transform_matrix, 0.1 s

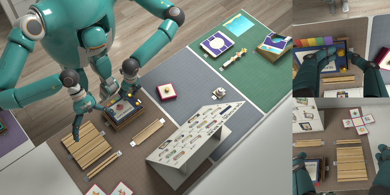R 489 -253 994, 63 -3 -77, -1 -100 3, 126, tips 0 -93 133, 12 92 135, -12 91 135. L 404 -3 879, -1 0 -100, 16 99 0, 25, tips 0 22 145, 12 -21 146, -12 -21 147. Base. Camera 914 -427 2016, -34 36 -87, 65 76 6
right matrix: 0.773 -0.014 0.634 0.489 0.008 -0.999 -0.031 -0.253 0.634 0.029 -0.773 0.994; gripper: 0.126; thumb: 0.000 -0.093 0.133; index: 0.012 0.092 0.135; middle: -0.012 0.091 0.135
left matrix: -0.987 0.161 -0.007 0.404 0.161 0.987 0.003 -0.003 0.007 0.002 -1.000 0.879; gripper: 0.025; thumb: 0.000 0.022 0.145; index: 0.012 -0.021 0.146; middle: -0.012 -0.021 0.147
base: 0.000 0.000 0.000

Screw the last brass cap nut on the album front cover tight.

left matrix: -0.986 0.169 -0.007 0.404 0.169 0.986 0.003 -0.003 0.007 0.002 -1.000 0.879; gripper: 0.017; thumb: 0.000 0.018 0.146; index: 0.012 -0.017 0.147; middle: -0.012 -0.016 0.147
